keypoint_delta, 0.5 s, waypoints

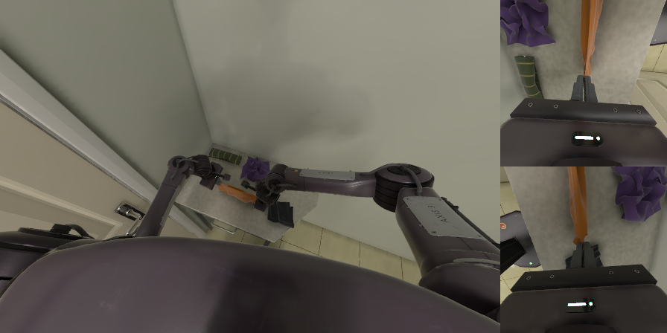R 48 724 281, -6 97 25, 40 -21 89, 2. L -154 725 371, 13 98 16, -40 20 -89, 3. Base. Head 9 57. Camera 1637, 0 84 54, 100 0 0

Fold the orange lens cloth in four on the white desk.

R499501498503498504499500496 L498501499502499505499500497 B500500500
